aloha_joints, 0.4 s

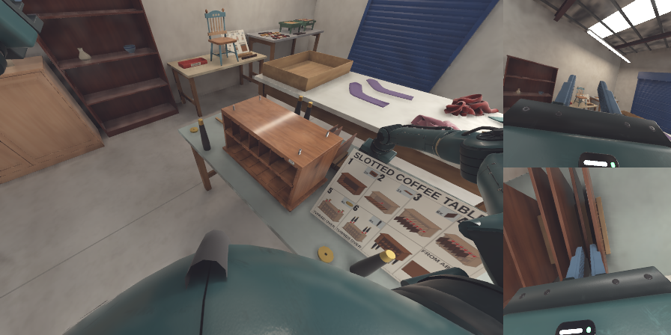R joints 77 55 -115 43 97 -44 54, 531 -616 114, 24 -26 -93, -86 -50 -8, 13. L joints 72 68 -53 129 -12 -50 86, 517 265 668, 88 -8 46, -10 -100 0, 42. Torso joints 382. Base. Head -11 47. Camera 103 -10 650, 67 -13 -73, -18 -98 0
[1.250, 1.189, -0.919, 2.246, -0.203, -0.868, 1.498, 0.38, 1.341, 0.963, -2.011, 0.756, 1.699, -0.763, 0.947, 0.12, 0.382, 0.000, 0.000, 0.000, -0.185, 0.824]

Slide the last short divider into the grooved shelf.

[1.249, 1.189, -0.919, 2.246, -0.204, -0.867, 1.499, 0.38, 1.250, 0.908, -1.977, 0.649, 1.768, -0.726, 0.878, 0.00, 0.380, 0.000, 0.000, 0.000, -0.186, 0.824]
